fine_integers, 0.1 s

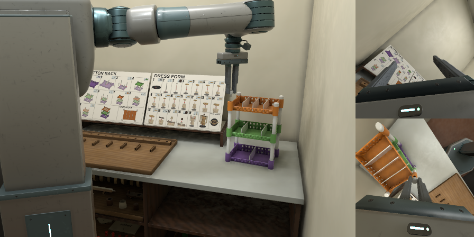R 291 -717 334, 0 0 -100, -18 98 0, 19. L 524 67 347, 75 -56 37, -57 -25 78, 128. Base. Camera -1023 -166 624, 93 -22 -28, -23 -97 0
29116,-71652,33354,2783,-31279,-36,1916,52433,6733,34722,12824,2284,13078,12800,0,0,0

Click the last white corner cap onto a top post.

29243,-71653,32120,2780,-31243,77,0,52419,6732,34733,12821,2286,13076,12800,3,-14,0
